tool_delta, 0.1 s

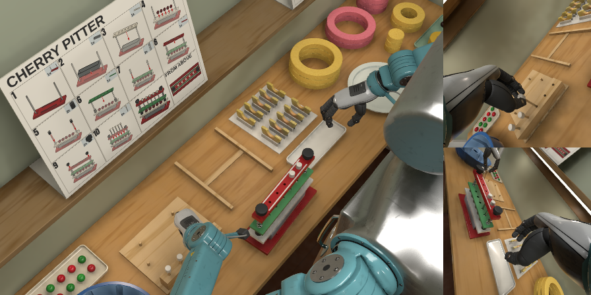R 306 1180 919, -7 100 0, -100 -7 4, 37, tips 15 21 124, 24 73 125, 7 73 125. L -75 1251 624, -4 100 6, 55 7 -83, 6, tips 15 -36 124, 24 -58 125, 7 -56 125. Base. Camera 1383, 0 82 58, 100 0 0

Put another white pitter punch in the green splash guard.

R500500500500500500499t500500500i500500500m500500500 L516499473500500500494t500491497i499506498m500504498 B500500500
